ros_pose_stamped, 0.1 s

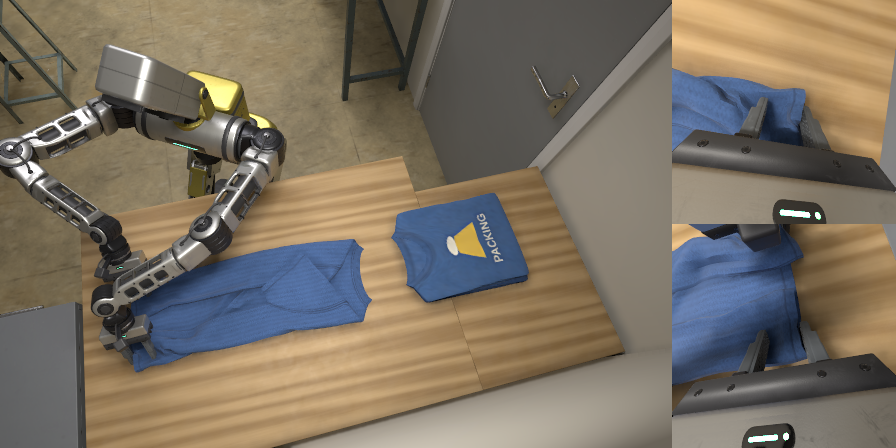R 515 -14 18, 54 38 -76, 52 -85 -5, 44. L 663 71 18, 46 33 -82, 52 -85 -5, 45. Base. Camera 625 562 1223, -37 -8 -93, -29 96 3
right_pose: {position: {x: 0.5146, y: -0.0144, z: 0.0177}, orientation: {x: -0.904, y: -0.245, z: -0.329, w: 0.119}}
right_gripper: {position: 0.0443}
left_pose: {position: {x: 0.6630, y: 0.0714, z: 0.0177}, orientation: {x: -0.921, y: -0.249, z: -0.280, w: 0.103}}
left_gripper: {position: 0.0446}
base: {forward: 0.0000, left: 0.0000, turn_left: 0.000}

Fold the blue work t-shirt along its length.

right_pose: {position: {x: 0.5121, y: -0.0110, z: 0.0128}, orientation: {x: -0.906, y: -0.245, z: -0.326, w: 0.116}}
right_gripper: {position: 0.0394}
left_pose: {position: {x: 0.6624, y: 0.0745, z: 0.0137}, orientation: {x: -0.922, y: -0.251, z: -0.277, w: 0.101}}
left_gripper: {position: 0.0397}
